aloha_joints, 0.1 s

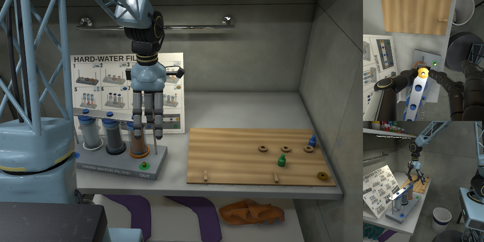R joints -6 17 -17 119 7 45 163, 593 -86 201, 0 0 -100, -100 -1 0, 23, tips 0 -25 175, 30 100 175, 0 21 178, -30 99 175. Torso joints 466. Base. Camera -258 -245 780, 81 7 -58, 6 -100 -3
[-0.099, 0.297, -0.299, 2.068, 0.121, 0.792, 2.853, 0.15, 0.000, -0.025, 0.175, 0.030, 0.100, 0.175, 0.000, 0.021, 0.178, -0.030, 0.099, 0.175, 0.466, 0.000, 0.000, 0.000]

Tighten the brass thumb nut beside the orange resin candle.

[-0.093, 0.294, -0.290, 2.070, 0.117, 0.793, 2.815, 0.07, 0.000, -0.026, 0.175, 0.030, 0.100, 0.175, 0.000, 0.022, 0.178, -0.030, 0.099, 0.175, 0.466, 0.000, 0.000, 0.000]
